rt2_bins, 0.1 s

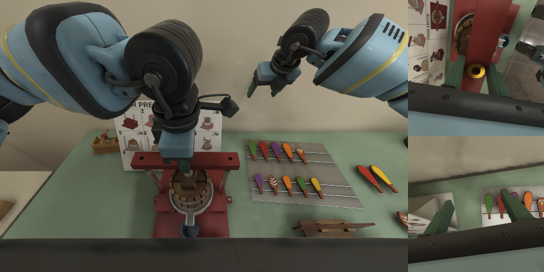R 617 -211 291, 41 3 -91, 7 -100 0, 80. L 341 40 286, 1 0 -100, -100 1 -1, 36. Base. Head 0 48. Camera 173 0 553, 67 0 -74, 0 -100 0

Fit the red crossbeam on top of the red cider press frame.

0 128 128 128 128 128 128 69 127 128 126 128 128 128 254 128 128 128 128 128
